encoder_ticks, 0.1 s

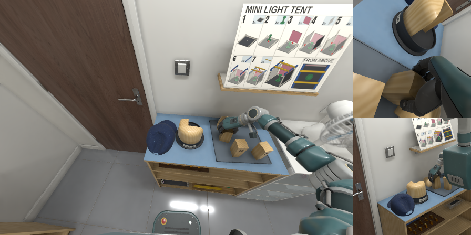R joints 48 55 -58 76 93 -60 -74, 567 -301 86, 15 -17 -97, 22 97 -14, 52, tips 16 14 124, 22 82 125, 3 81 125, -13 78 121, -28 77 109. Torso joints 838. Base. Camera 132 -2 707, 66 3 -75, 4 -100 0
2591,2677,1387,2912,3110,1367,1204,52,16,14,124,22,82,125,3,81,125,-13,78,121,-28,77,109,838,0,0,2048

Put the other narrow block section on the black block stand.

2598,2685,1390,2926,3109,1357,1215,37,18,55,112,20,57,121,4,67,122,-12,72,121,-28,77,109,838,0,0,2048
